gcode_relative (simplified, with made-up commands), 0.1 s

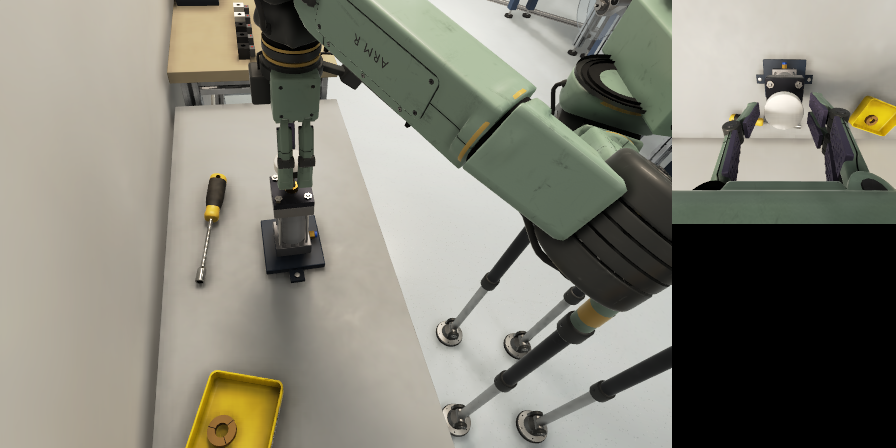R 651 105 206, 1 0 -100, -31 95 0, 63. Base. Camera 575 513 584, 1 -63 -78, -99 -11 8

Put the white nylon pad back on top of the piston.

G91 G1 X-1.4 Y0.3 Z10.0
